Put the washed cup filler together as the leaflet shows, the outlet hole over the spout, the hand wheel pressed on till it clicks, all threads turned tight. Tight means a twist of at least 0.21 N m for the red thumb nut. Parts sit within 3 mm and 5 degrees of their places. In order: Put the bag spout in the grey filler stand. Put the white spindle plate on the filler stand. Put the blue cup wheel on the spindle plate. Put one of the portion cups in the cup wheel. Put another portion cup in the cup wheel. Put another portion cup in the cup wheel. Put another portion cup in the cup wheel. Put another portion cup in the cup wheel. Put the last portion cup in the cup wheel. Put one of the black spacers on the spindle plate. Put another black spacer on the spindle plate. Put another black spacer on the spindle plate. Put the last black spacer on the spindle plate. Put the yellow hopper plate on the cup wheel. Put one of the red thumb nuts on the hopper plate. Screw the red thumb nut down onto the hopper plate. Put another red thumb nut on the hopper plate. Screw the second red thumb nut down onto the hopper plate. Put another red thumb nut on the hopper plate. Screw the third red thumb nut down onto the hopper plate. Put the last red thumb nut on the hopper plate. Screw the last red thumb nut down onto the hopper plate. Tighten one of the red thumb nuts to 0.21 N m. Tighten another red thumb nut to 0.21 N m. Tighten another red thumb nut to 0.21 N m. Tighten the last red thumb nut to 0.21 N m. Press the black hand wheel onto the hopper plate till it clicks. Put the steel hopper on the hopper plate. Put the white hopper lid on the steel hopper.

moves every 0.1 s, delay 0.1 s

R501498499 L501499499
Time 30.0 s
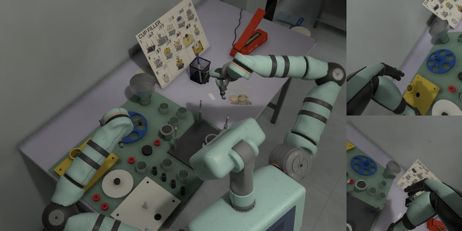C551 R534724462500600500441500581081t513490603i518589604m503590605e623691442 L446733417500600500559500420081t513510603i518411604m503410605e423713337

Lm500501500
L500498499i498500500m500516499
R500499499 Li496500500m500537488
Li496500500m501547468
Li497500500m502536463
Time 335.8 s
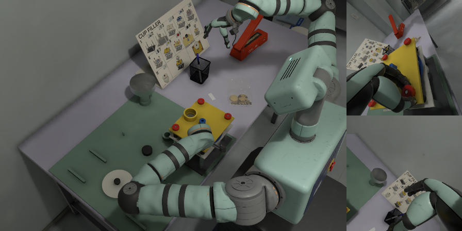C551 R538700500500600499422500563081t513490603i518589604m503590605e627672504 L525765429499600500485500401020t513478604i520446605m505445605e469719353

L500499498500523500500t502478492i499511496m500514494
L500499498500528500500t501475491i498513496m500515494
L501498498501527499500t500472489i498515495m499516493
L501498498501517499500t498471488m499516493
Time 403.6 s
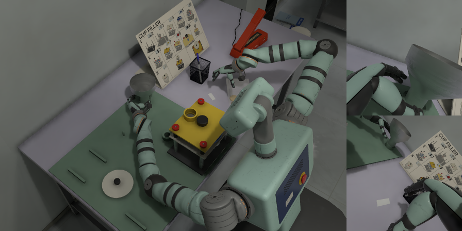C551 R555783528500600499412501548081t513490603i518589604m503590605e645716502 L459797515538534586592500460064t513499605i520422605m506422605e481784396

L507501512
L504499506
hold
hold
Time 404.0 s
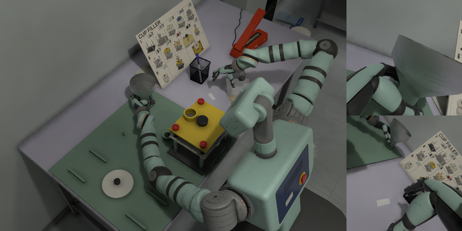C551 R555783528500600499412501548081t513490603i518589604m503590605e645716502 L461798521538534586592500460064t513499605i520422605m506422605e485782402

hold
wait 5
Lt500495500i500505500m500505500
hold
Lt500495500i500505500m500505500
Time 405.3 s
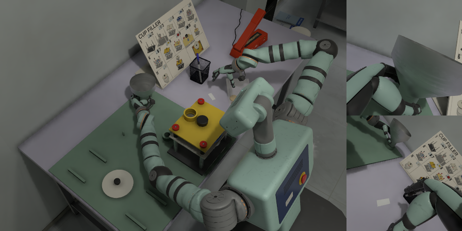C551 R555783528500600499412501548081t513490603i518589604m503590605e645716502 L461798521537535586592500460049t513492605i520431605m506430605e485782402

Lt500496500i500505500m500505500
Lt500496500i500505500m500505500
L502498497t500496500i500499500m499500500
Li500502500m500502500
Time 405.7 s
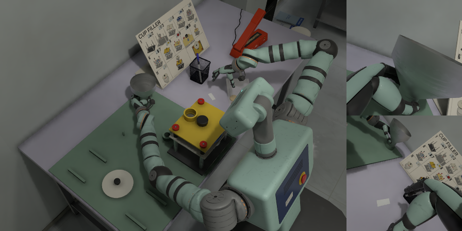C551 R555783528500600499412501548081t513490603i518589604m503590605e645716502 L461798521537535586592500460041t513488605i520435605m506435606e485782402

Lt501486498i499507499m500508498
Lt502478495i499514498m500514496
Lt502474493i498515497m499515495
L501494498t502473492i498516496m499516495
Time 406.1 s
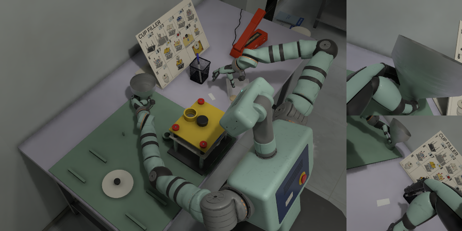C551 R555783528500600499412501548081t513490603i518589604m503590605e645716502 L461798521537535586592500460038t513486604i520436605m506435605e485782402

L501487498
L502480497e495493499
L503475495i499515497e494493498
R501498498 L508470490500501500500e492498492
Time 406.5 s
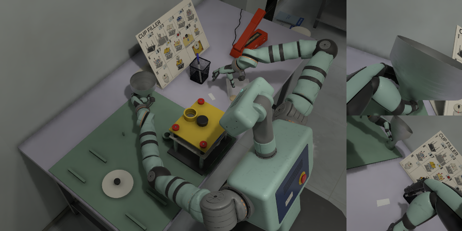C551 R555783528500600499412501548081t513490603i518589604m503590605e645716502 L462793520537535586592500460037t511486604i519437605m505436605e484781401

L516467483500503500500e489503485
L521465476500506500500e483501480
L524463472501512500500
L527464469501516500500
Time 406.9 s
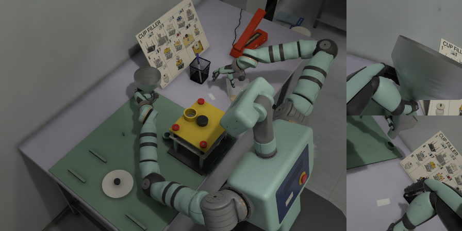C551 R555783528500600499412501548081t513490603i518589604m503590605e645716502 L469779513543535583589500454037t511486604i520437605m505436605e479782395

L529465468500517500500
L530466467500517500500
L530467467500518499500
L530468466500518499500
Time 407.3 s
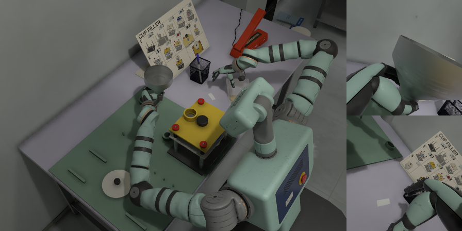C551 R555783528500600499412501548081t513490603i518589604m503590605e645716502 L482765499561535571576501435037t511487604i520437605m505436605e469776383

L531469466500517500500
L532470465500517500500
L532472465500518500500t505472492i499514497m500514496
L532475465500517500500
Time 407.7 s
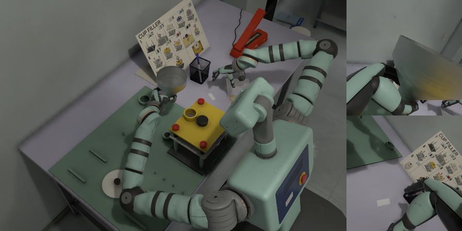C551 R555783528500600499412501548081t513490603i518589604m503590605e645716502 L497751482578535551555500416037t512487604i520437605m505436605e461766373

L533477464500517499500
L531484466500514499500
L526493471500509500500
L518503479
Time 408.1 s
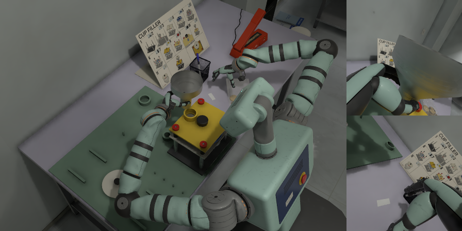C551 R555783528500600499412501548081t513490603i518589604m503590605e645716502 L509745468586535537539500408037t513487604i520437605m506436605e459763368

L510509488500502499500
L505509494
hold
hold
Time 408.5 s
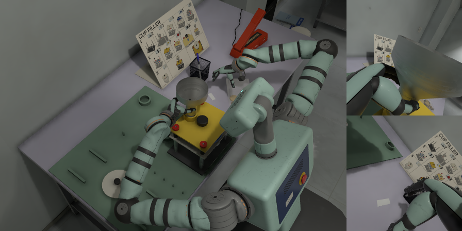C551 R555783528500600499412501548081t513490603i518589604m503590605e645716502 L513749464587534535537500407037t513487604i520437605m506436605e459766365

hold
L500499499
L498500499500499500500
L498501499
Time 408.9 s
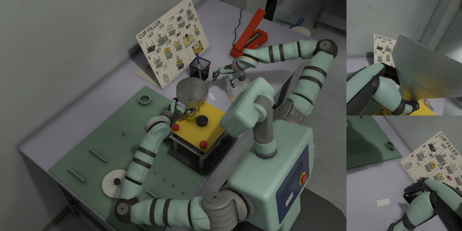C551 R555783528500600499412501548081t513490603i518589604m503590605e645716502 L513749464587534534537500407037t513487604i520437605m506436605e459766365

L499502499
L500503499
L500503499
L501503499
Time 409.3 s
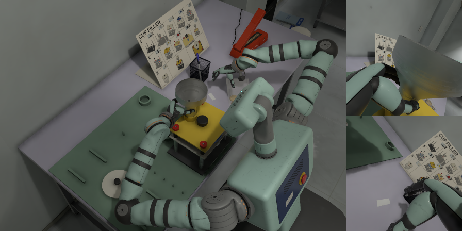C551 R555783528500600499412501548081t513490603i518589604m503590605e645716502 L512751464587534535537500407037t513487604i520437605m506436605e459767364

L501503498
L500503498
L500503498
L501502499
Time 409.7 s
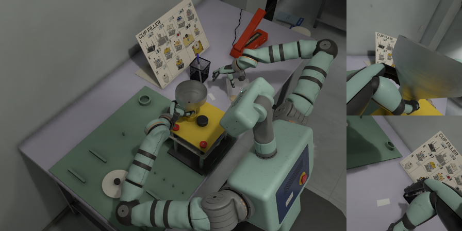C551 R555783528500600499412501548081t513490603i518589604m503590605e645716502 L512753464587534535537500407037t513487604i520437605m506436605e460768364

L501502499
L500503498t502472492
L500503498
L500503499
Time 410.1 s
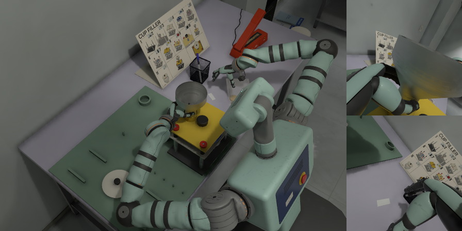C551 R555783528500600499412501548081t513490603i518589604m503590605e645716502 L512755464587534535537500407037t513487604i520437605m506436605e460770363

L501503499
L501502498
hold
hold
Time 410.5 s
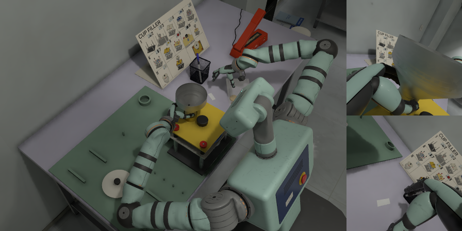C551 R555783528500600499412501548081t513490603i518589604m503590605e645716502 L513757464587534535538500407037t512486604i520437605m506436605e460771363

Lt502479495i499511498m499511497
L500499499t501493499i500504499m500504499
Lt500501500i500499500m500499500
hold
Lt499501500i500498500m500498500
Lt500502500i500498500m500498500
Lt500505500i500494500m500494500
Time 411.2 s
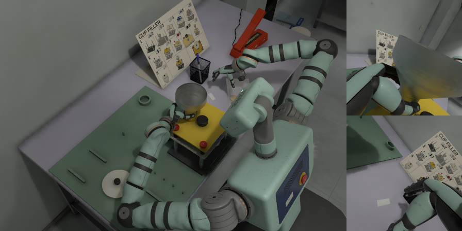C551 R555783528500600499412501548081t513490603i518589604m503590605e645716502 L512757464587534535537500407042t513489604i520435605m506434605e460771363

Lt500510500i500490500m500490500
Lt500507500
hold
hold
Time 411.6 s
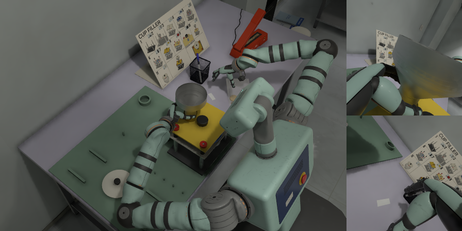C551 R555783528500600499412501548081t513490603i518589604m503590605e645716502 L512757464587534535537500407060t513497605i520425605m506425605e460771363

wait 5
L499498497
L493497495
L485495493
L477493489
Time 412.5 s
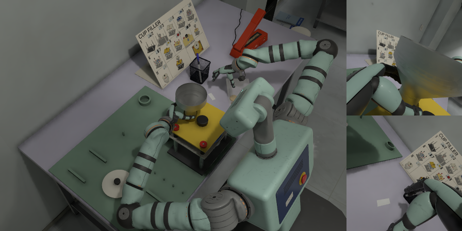C551 R555783528500600499412501548081t513490603i518589604m503590605e645716502 L511757464587534535537500407061t513497604i520424605m506424605e460771362

L471493486
L469496483500500501500
L469501480499500502500
L469506477497500507500
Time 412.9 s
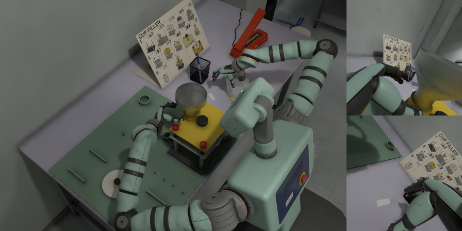C551 R555783528500600499412501548081t513490603i518589604m503590605e645716502 L499755459587535535538500407061t513497604i520424605m506424605e459769354

L469510475495500512500
L471511476494500515500
L473511477493501517500
L475511478493501518500
